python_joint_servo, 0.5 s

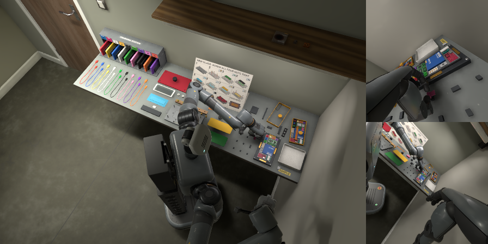R joints 95 142 -62 125 -44 91 144, 276 -317 1180, -4 -24 -97, 65 73 -21, 96, tips 17 -13 122, 29 106 123, 6 107 125, -18 107 121. L joints 19 68 -41 133 39 -58 38, 488 159 821, 0 0 -100, -88 48 0, 1, tips 17 -32 108, 25 -56 109, 6 -44 66, -13 -41 59. Torso joints 579. Base. Camera 14 -427 2304, 2 48 -88, 98 -20 -8
right.servo_j([1.664, 2.472, -1.079, 2.178, -0.774, 1.592, 2.507])
right.gripper.move(0.096)
right.move_thumb(0.017, -0.013, 0.122)
right.move_index(0.029, 0.106, 0.123)
right.move_middle(0.006, 0.107, 0.125)
right.move_ring(-0.018, 0.107, 0.121)
left.servo_j([0.329, 1.185, -0.714, 2.324, 0.688, -1.012, 0.655])
left.gripper.move(0.001)
left.move_thumb(0.017, -0.032, 0.108)
left.move_index(0.025, -0.056, 0.109)
left.move_middle(0.006, -0.044, 0.066)
left.move_ring(-0.013, -0.041, 0.059)
torso.move(0.579)
base.move(0.000, 0.000, 0.000)

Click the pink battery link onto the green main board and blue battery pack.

right.move_index(0.029, 0.106, 0.124)
left.servo_j([0.626, 0.951, -0.804, 2.122, 0.747, -1.166, 0.648])
left.gripper.move(0.000)
left.move_thumb(0.018, -0.037, 0.106)
left.move_index(0.025, -0.051, 0.107)
left.move_middle(0.006, -0.045, 0.065)
